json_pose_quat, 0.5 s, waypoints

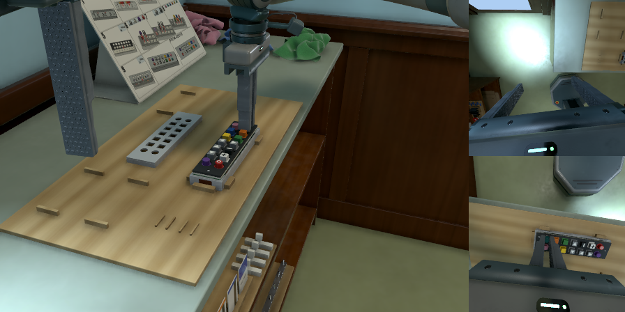R 492 -341 54, 0 0 -100, 15 99 0, 12. L 540 260 283, 0 0 -100, 0 -100 0, 128. Base. Camera 358 489 459, 16 -85 -50, -98 -19 1
{"right": {"position": [0.492, -0.341, 0.054], "rotation": [0.001, -0.076, -0.997, 0.000], "gripper": 0.012}, "left": {"position": [0.540, 0.260, 0.283], "rotation": [0.001, -1.000, 0.000, 0.001], "gripper": 0.128}, "base": [0.000, 0.000, 0.000]}

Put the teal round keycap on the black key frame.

{"right": {"position": [0.492, -0.342, 0.048], "gripper": 0.007}, "left": {"rotation": [0.000, -1.000, 0.000, 0.001]}}
